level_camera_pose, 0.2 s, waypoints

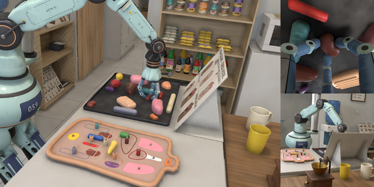R 91 561 1163, -1 100 0, -37 0 -93, 32, tips 0 -23 146, 22 13 146, -20 12 146. Base. Camera 582, 4 43 90, 100 -8 0
R523640541499600500463500407032t500500500i500500500m500500500 B500500500

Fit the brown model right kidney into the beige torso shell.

R519633532499600500454500411018t500506498i492495497m507496497
